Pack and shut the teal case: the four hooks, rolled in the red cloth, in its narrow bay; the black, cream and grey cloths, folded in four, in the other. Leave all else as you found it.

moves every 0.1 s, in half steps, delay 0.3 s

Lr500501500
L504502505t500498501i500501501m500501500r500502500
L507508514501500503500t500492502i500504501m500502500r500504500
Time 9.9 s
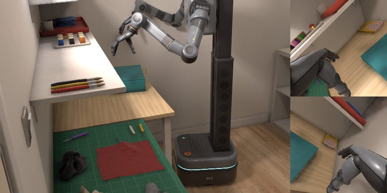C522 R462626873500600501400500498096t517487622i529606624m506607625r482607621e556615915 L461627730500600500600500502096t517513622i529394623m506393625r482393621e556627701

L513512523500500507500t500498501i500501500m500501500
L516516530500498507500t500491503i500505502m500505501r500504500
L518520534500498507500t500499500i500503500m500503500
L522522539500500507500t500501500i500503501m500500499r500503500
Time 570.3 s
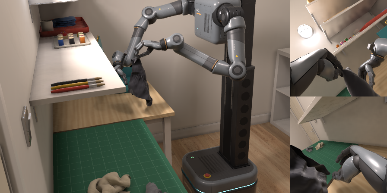C522 R460659682553558437423500436031t517523624i526570625m506571624r485571621e503583782 L484620676433574500574567500000t515454621i524445624m506445623r487450621e611640649

hold
hold
R504504501
R509508497
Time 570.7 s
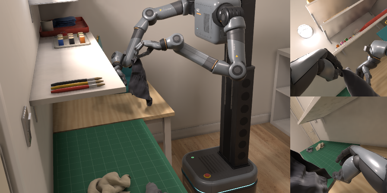C522 R460659679553558438424500436030t517523623i526570625m506570624r485570621e503584779 L484620676433574500574567500000t515454621i524445624m506445623r487450621e611640649

R512512493
R514514493
R516514491
R517512489
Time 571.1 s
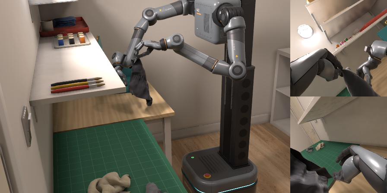C522 R461660678553558437424500436030t517523623i526570625m506570624r485570621e503584779 L484620676433574500574567500000t515454621i524445624m506445623r487450621e611640649

R514512490
R511510491500498500500i500499500
R509508489t500501500
R508506488t501500500
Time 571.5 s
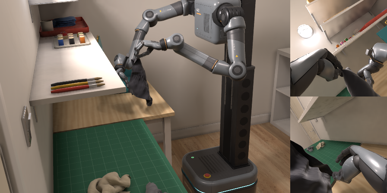C522 R464662676553558437423500436030t517523623i526570625m506570624r485570621e504587779 L484620676433574500574567500000t515454621i524445624m506445623r487450621e611640649

R505504489t500504500i500498500m500499500
R505504489t500502500i500499500m500498500r500498500
R505502489t500503500i500498500m500499500
R502500489t500507499i500495499m500498500r501493500
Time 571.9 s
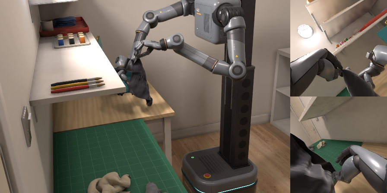C522 R466664674553558438424500435030t517524623i526569625m506570624r485570621e504588778 L484620676433574500574567500000t515454621i524445624m506445623r487450621e611640649

R501500491t500501500i500499500m500500501r500497500
R503502492t500504499i500497499m500498500r500495500
R502500497t500499500i500500501m500498500r500501500
R504500501t500502500i500499500r500497500
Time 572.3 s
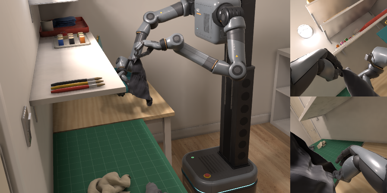C522 R467665672553557438424500435024t517528623i525567625m506569624r486567621e505589776 L484620676433574500574567500000t515454621i524445624m506445623r487450621e611640649

R503500502t501509498i500495499m500497499
R504500505t500502501i500497500m500495500
R505500503t500502500i500497500m500498500r500497500
R505500503t500507498i500495499m500497499r500496500
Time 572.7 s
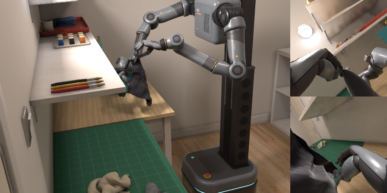C522 R468665671553558438424500435020t517530623i525565625m506566625r486564621e505590776 L484620676433574500574567500000t515454621i524445624m506445623r487450621e611640649

R505500503t499500500i500498500m500497500r500499500
Rt500502500i500499500m500499500r500497500
R503500502t500496502i500501501m500500501r500499500
R502498504t500501501i500497500m500496500r500496500
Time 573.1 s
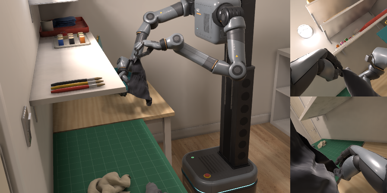C522 R468665671553558438424500435010t517535622i525560624m506563624r486560621e505590777 L484620676433574500574567500000t515454621i524445624m506445623r487450621e611640649

R502500504t500502501i500496500r501494500
R503500502t500504500i500495500m500495500
Rt500505500i500496500m500495500r501494499
Rt500505500i500496500m500495500r500494499
